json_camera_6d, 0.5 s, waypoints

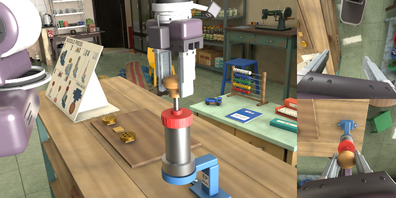R 50 -23 576, 6 94 33, 65 22 -73, 45. L -467 -154 809, 6 94 33, -97 13 -19, 94. Base. Camera 1287, -6 -94 -33
{"right": {"position": [0.050, -0.023, 0.576], "rotation": [0.754, -0.262, 0.602, 0.654, 0.216, -0.725], "gripper": 0.045}, "left": {"position": [-0.467, -0.154, 0.809], "rotation": [0.221, 0.311, -0.924, -0.973, 0.132, -0.189], "gripper": 0.094}, "base": [0.000, 0.000, 0.000]}

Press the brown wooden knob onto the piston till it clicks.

{"right": {"position": [0.050, -0.023, 0.576], "rotation": [0.754, -0.262, 0.602, 0.654, 0.216, -0.725], "gripper": 0.080}, "left": {"position": [-0.467, -0.154, 0.809], "rotation": [0.221, 0.311, -0.924, -0.973, 0.130, -0.189], "gripper": 0.094}, "base": [0.000, 0.000, 0.000]}
